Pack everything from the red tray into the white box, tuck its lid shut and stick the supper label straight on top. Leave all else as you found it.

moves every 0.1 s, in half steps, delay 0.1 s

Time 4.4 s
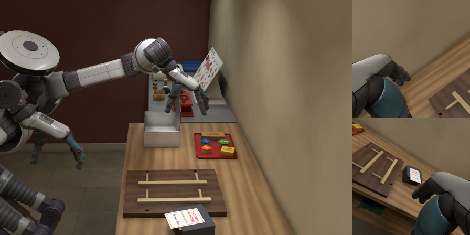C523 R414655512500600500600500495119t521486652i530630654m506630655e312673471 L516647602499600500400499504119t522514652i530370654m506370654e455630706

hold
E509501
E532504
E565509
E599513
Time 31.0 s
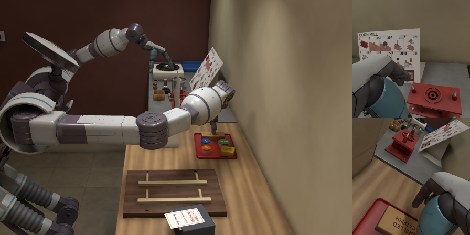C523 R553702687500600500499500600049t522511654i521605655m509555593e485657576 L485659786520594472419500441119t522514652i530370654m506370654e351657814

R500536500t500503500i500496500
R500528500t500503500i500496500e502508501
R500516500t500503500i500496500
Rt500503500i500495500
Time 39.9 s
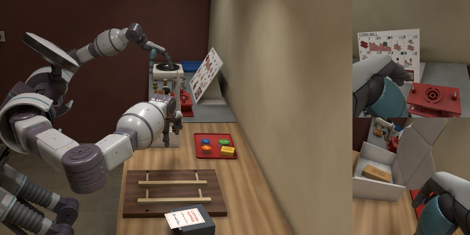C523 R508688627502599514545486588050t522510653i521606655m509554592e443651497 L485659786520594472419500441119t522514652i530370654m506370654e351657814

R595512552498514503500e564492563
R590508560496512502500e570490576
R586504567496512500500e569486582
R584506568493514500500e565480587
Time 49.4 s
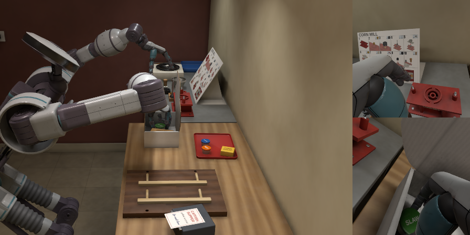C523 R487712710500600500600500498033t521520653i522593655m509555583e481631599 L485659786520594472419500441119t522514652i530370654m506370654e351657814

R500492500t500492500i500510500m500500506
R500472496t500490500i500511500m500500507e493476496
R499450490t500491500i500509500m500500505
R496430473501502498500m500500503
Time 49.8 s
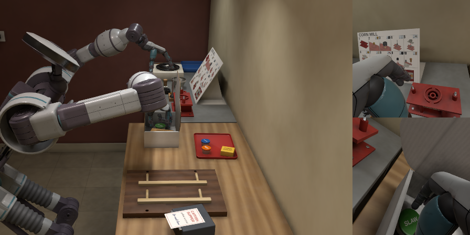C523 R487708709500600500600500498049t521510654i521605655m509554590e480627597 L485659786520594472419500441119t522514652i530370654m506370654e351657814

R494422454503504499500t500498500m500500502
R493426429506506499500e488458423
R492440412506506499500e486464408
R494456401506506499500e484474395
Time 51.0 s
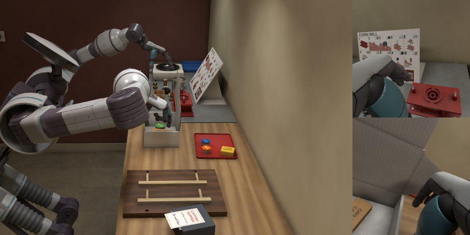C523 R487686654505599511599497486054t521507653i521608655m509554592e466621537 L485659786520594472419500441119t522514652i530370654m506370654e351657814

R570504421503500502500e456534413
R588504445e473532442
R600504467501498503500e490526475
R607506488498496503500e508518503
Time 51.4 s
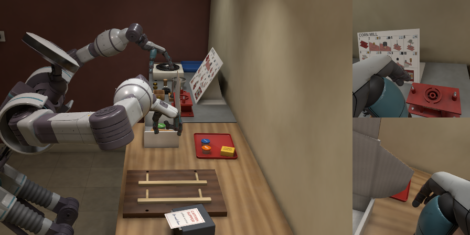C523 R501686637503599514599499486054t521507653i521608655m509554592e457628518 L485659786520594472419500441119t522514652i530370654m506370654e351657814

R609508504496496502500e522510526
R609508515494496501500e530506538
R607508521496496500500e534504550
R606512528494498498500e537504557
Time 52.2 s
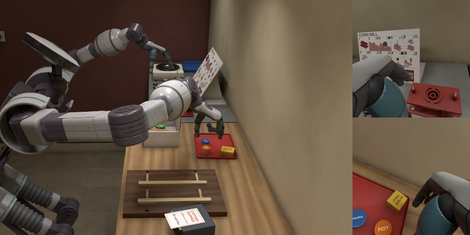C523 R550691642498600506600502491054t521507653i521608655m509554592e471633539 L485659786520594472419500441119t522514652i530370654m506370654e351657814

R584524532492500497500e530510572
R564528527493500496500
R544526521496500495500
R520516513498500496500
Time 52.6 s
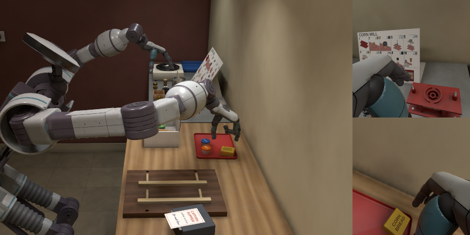C523 R565696647498600501600502491054t521507653i521608655m509554592e476635550 L485659786520594472419500441119t522514652i530370654m506370654e351658814

hold
hold
hold
hold
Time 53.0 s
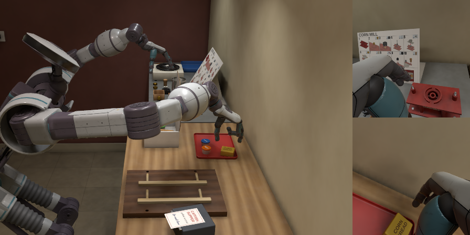C523 R568698648500600499600500491054t521507653i521608655m509554592e477636553 L485659786520594472419500441119t522514652i530370654m506370654e351658814

hold
R500522500t500503500i500499500
R500544500t500504500i500497500
R501554498t500504500
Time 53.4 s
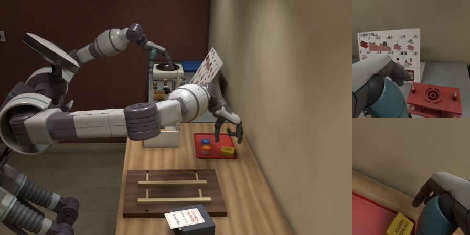C523 R568701648500600500600500491052t521508653i521608655m509554592e477637553 L485659786520594472419500441119t522514652i530370654m506370654e351658814

R503548499t500504500i500497500e503518499
R500540500t500504500i500497500e503514502
R499526502t500504500i500497500e502508501
R497516501t500504500i500496500
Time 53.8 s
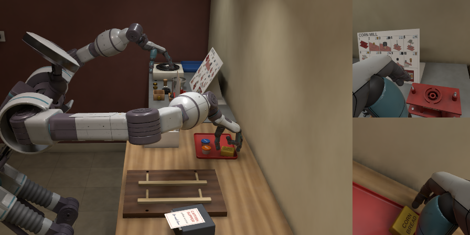C523 R568710648500600500600500491045t521513653i521604655m509554592e478641553 L485659786520594472419500441119t522514652i530370654m506370654e351657814

R500504500t500504500i500496500
Ri500496500
Rt500504500i500495500
Ri500495500
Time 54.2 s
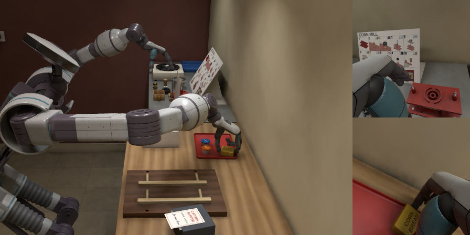C523 R568711648500600500600500491039t521517653i521600655m509554592e479642553 L485659786520594472419500441119t522514652i530370654m506370654e351658814

Rt500504500i501500500
Rt500501500i501497500
Rt500504499i501494499m500500498
Ri501492499m500499496
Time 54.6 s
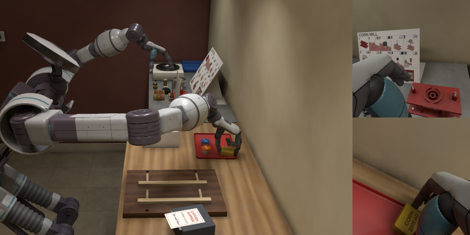C523 R568711648500600500600500491037t521519654i521598655m509554592e479642553 L485659786520594472419500441119t522514652i530370654m506370654e351658814

Rt501505499
Rt501506500m500500496
Rm500500496
R499496502m500500496
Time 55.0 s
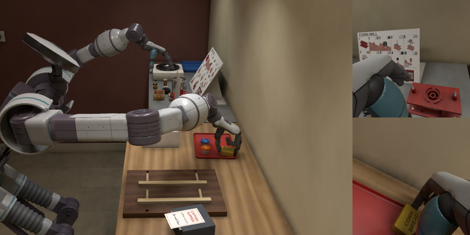C523 R568712648500600500600500491035t521520653i522596654m509554587e479642553 L485659786520594472419500441119t522514652i530370654m506370654e351658814

R494476498m500500496
R486454496502498501500
R464438486m500501497
R442436475502498501500e474466448
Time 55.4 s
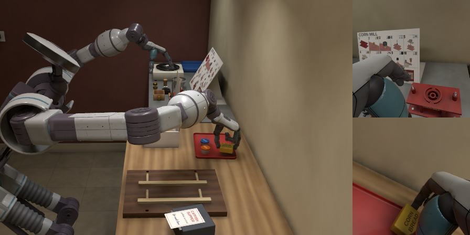C523 R566705648500600500600500492035t522520653i522596654m509554583e478640551 L485659786520594472419500441119t522514652i530370654m506370654e351658814

R422448466503496502500e467464433
R409460463503496502500e462472426
R405470463503496502500e462486426
R401480465505496503500e462492430
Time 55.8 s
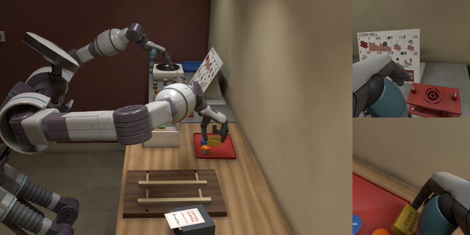C523 R548695641500600502600500494035t522520653i522596654m509555581e471634538 L485659786520594472419500441119t522514652i530370654m506370654e351657814

R400480471503496502500e462488437
R396480476501496503500e463488443
R395480482501496503500e467488455
R396482488501496503500e470488462
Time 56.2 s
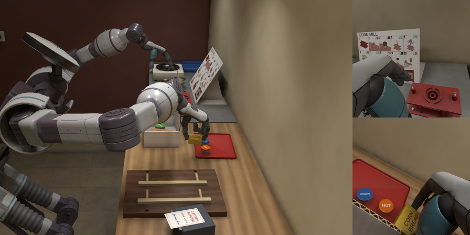C523 R526690635500600505600500497035t522520653i522596654m509555581e462631524 L485659786520594472419500441119t522514652i530370654m506370654e351657814

R394482494499496502500e473482468
R396482500497496501500e480480483
R398484515497496501500e492476502
R402486534497496501500e505468522
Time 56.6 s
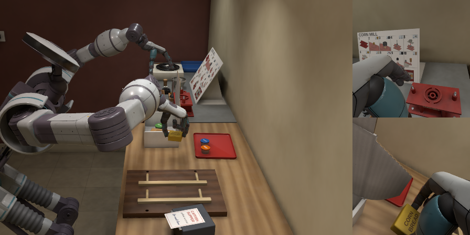C523 R501686635501600504600499500035t522520653i522596654m509555581e456627518 L485659786520594472419500441119t522514652i530370654m506370654e351657814

R421492561496492500500e525468554
R443498585496490500500e542472579
R466506602496488502500e549476598
R484510606496488502500e547478604
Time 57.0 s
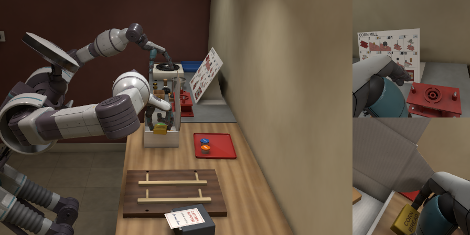C523 R489685649502600502600498506035t522520653i522596654m509555581e461622527 L485659786520594472419500441119t522514652i530370654m506370654e351657814

R498510599496490502500e542488601
R505508589499490502500e533496585
R506508573500492500500
R508508555500494500500
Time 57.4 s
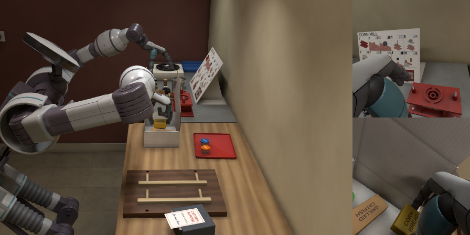C523 R489687671500600499599500514035t522520653i522596654m509555581e472619552 L485659786520594472419500441119t522514652i530370654m506370654e351657814

R505504529
R502500508
hold
Rt502505499
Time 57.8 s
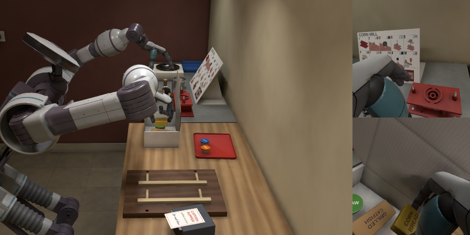C523 R489688675500600499599500515035t522520653i522596654m509555581e473619556 L485659786520594472419500441119t522514652i530370654m506370654e351657814

R500504500
R499522497
R499544494e507518497
R500564493e510528499
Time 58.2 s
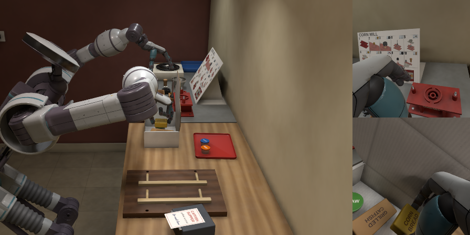C523 R489691675500600499599500516035t523520653i522596654m509555581e473621555 L485659786520594472419500441119t522514652i530370654m506370654e351657814

R500574496e515540503
R499572497e514538504
R498562499e511530505
R498546499
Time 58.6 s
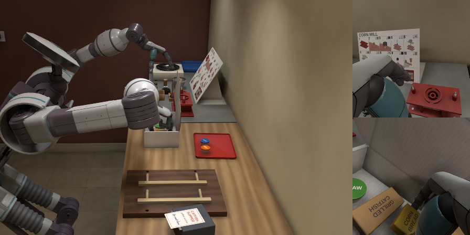C523 R489708674500600499599500516035t523520653i522596654m509555581e477629556 L485659786520594472419500441119t522514652i530370654m506370654e351657814

R500530500
R500514500
R500504500
hold
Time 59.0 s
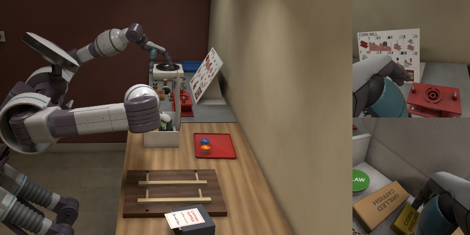C523 R489712674500600500599500516035t523520653i522596654m509555581e478632557 L485659786520594472419500441119t522514652i530370654m506370654e351657814

Rt499505500i500494500
Rt500504500i500496500
Rt500501500i500499500
Rt501500500i500501500
R500498500
Rt500499500i500501500
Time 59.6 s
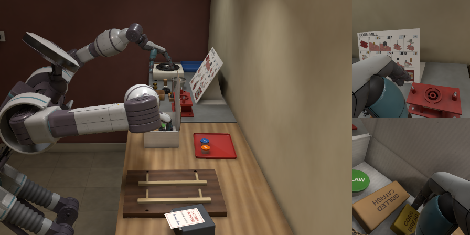C523 R489712674500600500599500516037t523519653i521598655m509555581e478632557 L485659786520594472419500441119t522514652i530370654m506370654e351657814

Rt500499500
Rt500497500i501503500
R500498500t499493500i500507500m500500503
R501494498m500500507
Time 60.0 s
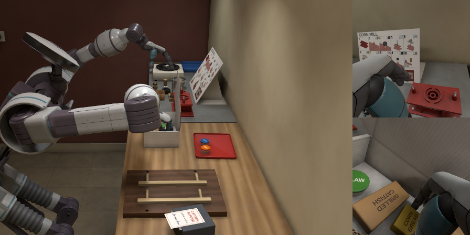C523 R489711674500600500599500516040t523517653i522600655m509555581e478632557 L485659786520594472419500441119t522514652i530370654m506370654e351657814

R501474498500498500500m500500508
R499452494500496500500t499498500m500500507e488474485
R499428483501490498500m500500505e477460466
R499416471499484497500e469458445
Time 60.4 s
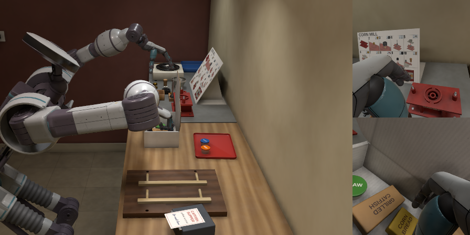C523 R489704673500600500598500518048t522511653i521605655m509554591e476629555 L485659786520594472419500441119t522514652i530370654m506370654e351657814

R501420453499476494500e461470423
R502436442499468494500e456488403
R505454437499464494500e453502396
R505470437499464494500e453518399
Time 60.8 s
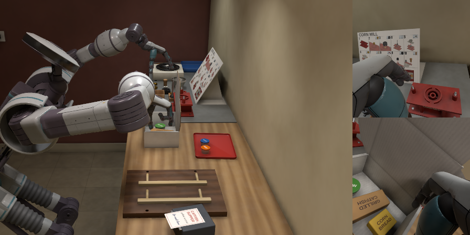C523 R490688662505600499593496537049t521511653i521605655m509554592e468623539 L485659786520594472419500441119t522514652i530370654m506370654e351657814

R508480436500464496500e449526401
R509490437500464496500e447532404
R511492438500464496500e446534411
R514496440500464496500e446534421
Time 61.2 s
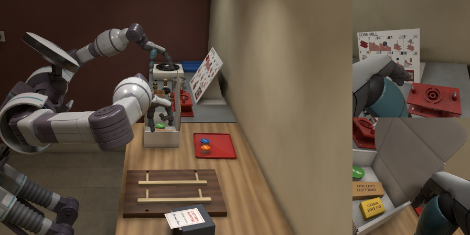C523 R491685649509600500579492561049t521511653i521605655m509554592e457627518 L485659786520594472419500441119t522514652i530370654m506370654e351657814

R519498441502464497500
R523502441502464497500
R527504443502464497500
R532502447504464498500
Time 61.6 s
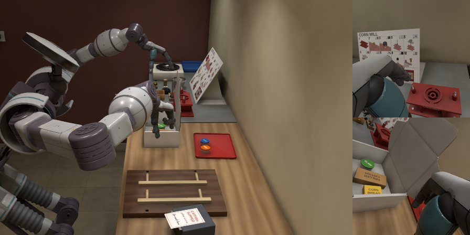C523 R495684636512599504559489580049t521511653i521605655m509554592e445635502 L485659786520594472419500441119t522514652i530370654m506370654e351657814

R540502452503464499500
R546504458503464499500
R552506471503464499500e502524497
R555508481503464499500e519522512
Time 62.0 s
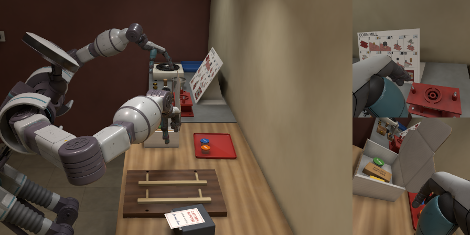C523 R504685627511599510536487592049t521511653i521605655m509554592e439643495 L485659786520594472419500441119t522514652i530370654m506370654e351657814

R560508496501462498500e537520528
R561510508501462498500e550522541
R562512526499464497500e561520556
R560512541496464495500e567516567
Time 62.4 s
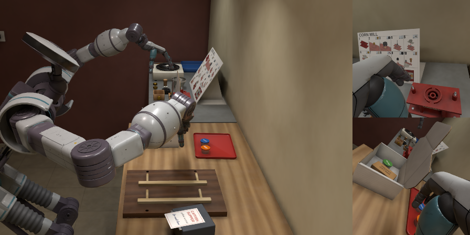C523 R516686627508599515508485598049t521511653i521605655m509554592e446648500 L485659786520594472419500441119t522514652i530370654m506370654e351657814

R555512554495464492500e571510579
R552514564495466492500e568506584
R549516572494466491500e567504593
R545514579493466488500e566506601
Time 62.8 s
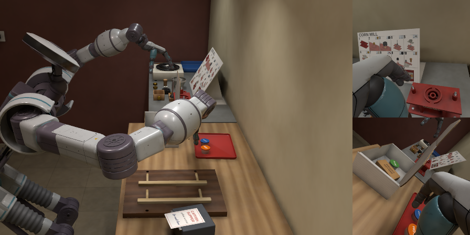C523 R530690640509599514478488597049t521511653i521605655m509554592e465651522 L485659786520594473419500441119t522514652i530370654m506370654e351657814

R543516585493466488500e561504608
R540520585493466488500e552502607
R537522583494470487500e546502606
R530524576494474487500e535502594
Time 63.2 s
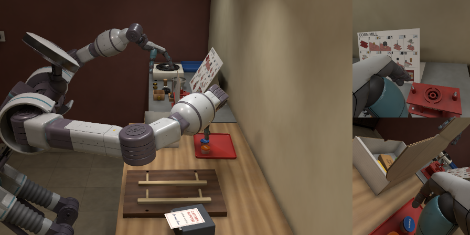C523 R539694659514598513453495588049t521511653i521605655m509554592e477653545 L485659786520594472419500441119t522514652i530370654m506370654e351657814

R522526559495480490500
R515526540497486493500
R507518519
hold
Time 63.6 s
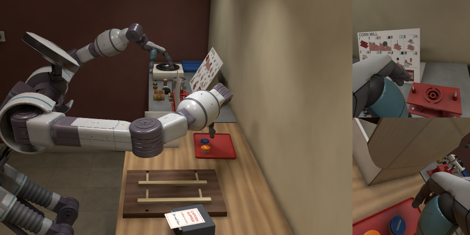C523 R543699668517598512444500583049t521511653i521605655m509554592e481654557 L485659786520594472419500441119t522514652i530370654m506370654e351657814

hold
R500498500
R500504500t500502500i500499500
R499524502t500505500i500495500
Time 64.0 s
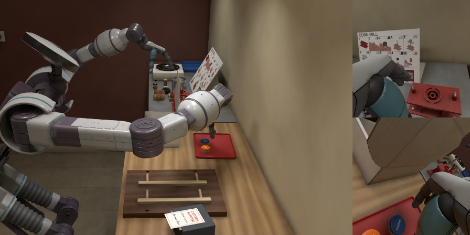C523 R543699668517598512444500583048t521511653i521605655m509554592e481655557 L485659786520594472419500441119t522514652i530370654m506370654e351657814

R500544500t500505500
R500552500t500505500i500495500e499520494
R500548500t500504500i500495500
R500536500t500504500i500495500
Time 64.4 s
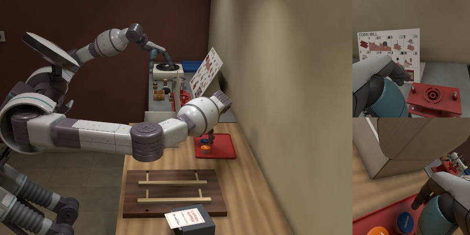C523 R543708668517598512444500583040t521516653i521599655m509554592e481658556 L485659786520594472419500441119t522514652i530370654m506370654e351657814

R500526500t500504500i500495500
R500514500t500504500i500495500
Rt500504500i501495500
Rt500504500i501494500
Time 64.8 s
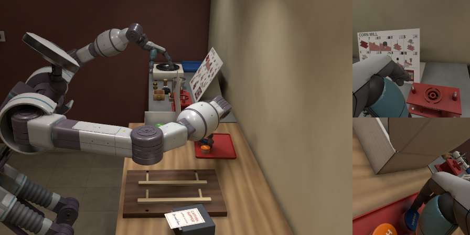C523 R543713668517598512444500583032t521521653i522593655m509554592e481661556 L485659786520594472419500441119t522514652i530370654m506370654e351657814

Rt500504500i501494500
Rt500504500i500495500
Rt500504500i500495500
Rt500504500i500495500
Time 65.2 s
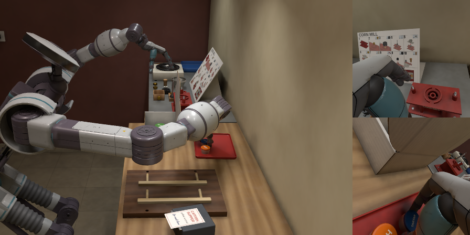C523 R543713668517598512444500583024t521526653i522586655m509554592e481661556 L485659786520594472419500441119t522514652i530370654m506370654e351657814

Rt500505500i501494500
Rt500503499i500497499
Rt500504499i500496499m500500496
hold
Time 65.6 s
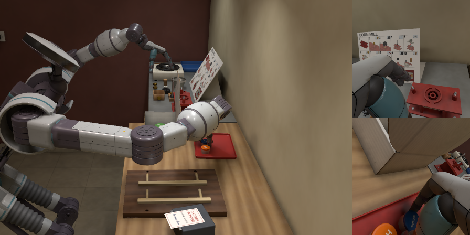C523 R543712668517598512444500583022t521527653i523584655m509554592e481661556 L485659786520594472419500441119t522514652i530370654m506370654e351657814

Rt501507499i501494499m500500496
Rm500500496
hold
Rm500500496
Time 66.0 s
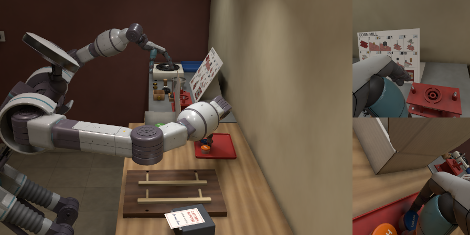C523 R543713668517598512444500583021t521528653i523584655m509555586e481661556 L485659786520594472419500441119t522514652i530370654m506370654e351657814

hold
hold
R497478493500502500500
R494454484
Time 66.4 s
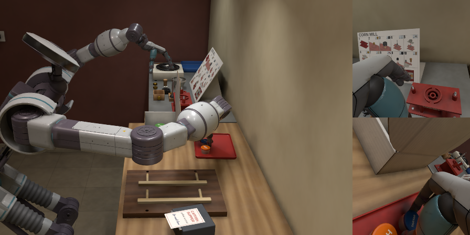C523 R543712668517598512444500583021t521528653i523584655m509555583e481661556 L485659786520594472419500441119t522514652i530370654m506370654e351657814

R486440463504506500500e485472453
R477442440509512501500e474476422
R471450420511514502500e462488400
R465462406511516502500e451500388
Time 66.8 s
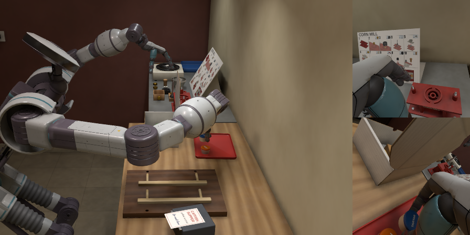C523 R539700659518597515449496586021t521528653i523584655m509555583e478656546 L485659786520594472419500441119t522514652i530370654m506370654e351657814

R463474402513516501500e443506385
R456478405515516503500e432510383
R445478412514516504500e426508389
R433476424512516503500e422510395
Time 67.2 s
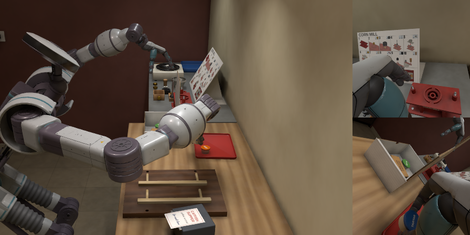C523 R530694639520596522461487591021t522528653i523584655m509555583e465657521 L485659786520594472419500441119t522514652i530370654m506370654e351657814

R418474450512512500500e427506413
R407476478510508499500e436498430
R409478515507506500500e459486460
R415484548502506501500
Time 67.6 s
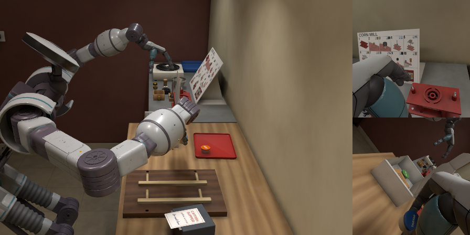C523 R512688630523593527469480593021t522528653i523584655m509555583e449657502 L485659786520594472419500441119t522514652i530370654m506370654e351657814

R429490573497508501500
R441496588493512503500e532464535
R452498597492514505500e546456554
R455498600491514503500e552450567
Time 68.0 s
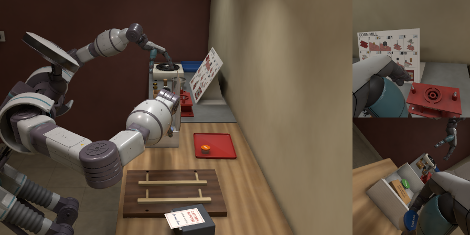C523 R497687646524594523477483596021t522528653i523584655m509555583e451652504 L485659786520594472419500441119t522514652i530370654m506370654e351657814

R461502601491514503500e555448578
R465502603491514503500e554442589
R467504603489516502500e552438600
R470504602489516502500e549442610
